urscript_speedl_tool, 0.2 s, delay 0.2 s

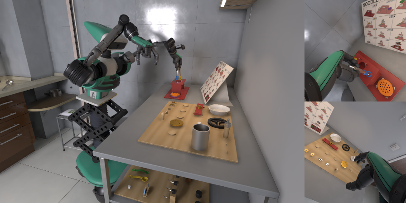R -28 118 901, 5 100 -2, 95 -5 -29, 79, tips 15 0 124, 24 93 126, 7 94 125, -10 40 66, -21 39 60. L 203 227 1367, 1 100 0, -61 1 -79, 8, tips 15 -36 124, 23 -58 125, 7 -59 125, -10 -42 56, -22 -42 51. Base. Camera 447, 0 35 94, 100 0 0

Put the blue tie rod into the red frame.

speedl(in_tool([0.000, 0.000, 0.000, 0.00, 0.00, 0.00]), a=5) # right
rq_move(44) # right
set_thumb([0.000, 0.000, 0.000]) # right
set_index([0.000, 0.000, 0.000]) # right
set_middle([0.000, 0.000, 0.000]) # right
set_ring([0.000, 0.000, 0.000]) # right
set_little([0.000, 0.000, 0.000]) # right
speedl(in_tool([0.011, 0.015, 0.028, 0.10, -0.07, 0.00]), a=5) # left
rq_move(255) # left
set_thumb([-0.002, 0.008, 0.005]) # left
set_index([0.000, 0.000, 0.000]) # left
set_middle([0.000, 0.000, 0.000]) # left
set_ring([0.000, 0.000, 0.000]) # left
set_little([0.000, 0.000, 0.000]) # left
set_base([0.000, 0.000, 0.00])
